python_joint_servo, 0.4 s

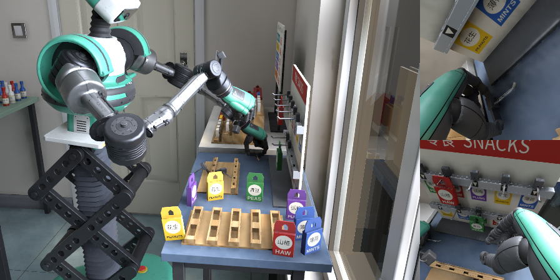R joints 60 42 -51 119 -129 74 -99, 497 -24 241, -3 55 -83, 99 -8 -9, 5, tips 15 33 125, 16 61 126, 7 44 74, -10 40 66, -22 39 59. L joints 59 49 -76 98 24 -70 59, 549 248 16, -2 27 -96, -100 -7 0, 25, tips 15 -19 124, 15 -73 125, 7 -44 66, -10 -40 59, -21 -40 54. Torso joints 256. Base. Camera 528 -1213 583, -11 94 -33, 99 11 0
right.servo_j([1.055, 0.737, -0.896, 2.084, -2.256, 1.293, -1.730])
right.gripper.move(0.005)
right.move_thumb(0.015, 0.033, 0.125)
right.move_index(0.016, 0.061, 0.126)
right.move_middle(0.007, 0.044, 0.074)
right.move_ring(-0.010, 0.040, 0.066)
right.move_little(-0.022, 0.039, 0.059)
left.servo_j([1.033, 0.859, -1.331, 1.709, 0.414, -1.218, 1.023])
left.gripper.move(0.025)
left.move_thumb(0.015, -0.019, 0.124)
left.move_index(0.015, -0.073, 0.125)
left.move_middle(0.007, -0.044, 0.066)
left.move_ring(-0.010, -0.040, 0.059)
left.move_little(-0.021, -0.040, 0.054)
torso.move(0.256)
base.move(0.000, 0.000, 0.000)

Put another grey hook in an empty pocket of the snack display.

right.servo_j([1.057, 0.737, -0.896, 2.085, -2.255, 1.294, -1.730])
right.move_index(0.015, 0.062, 0.126)
right.move_middle(0.006, 0.044, 0.074)
right.move_ring(-0.010, 0.040, 0.065)
right.move_little(-0.021, 0.039, 0.059)
left.servo_j([1.070, 0.779, -1.377, 1.703, 0.426, -1.126, 0.896])
left.gripper.move(0.010)
left.move_thumb(0.016, -0.030, 0.122)
left.move_index(0.016, -0.062, 0.123)
left.move_middle(0.007, -0.044, 0.063)
left.move_ring(-0.010, -0.041, 0.057)
left.move_little(-0.021, -0.041, 0.051)
